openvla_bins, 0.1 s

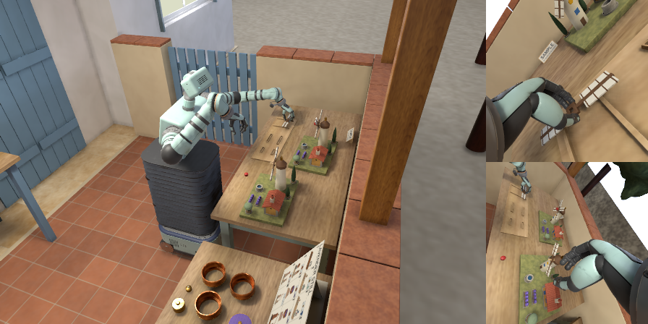R -22 -141 1559, 5 80 60, 90 -29 31, 23, tips 12 21 105, 20 57 105, 6 57 105. L 307 -289 2318, 5 80 60, -93 -19 32, 17, tips 12 -24 104, 21 -53 105, 5 -54 105. Base. Camera 1231, -4 -80 -60

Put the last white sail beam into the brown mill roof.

128 128 128 128 128 128 73 128 128 128 128 128 128 128 128 128 128 127 127 128 128 128 9 128 128 128 128 128 128 128 128 128 128 128 128
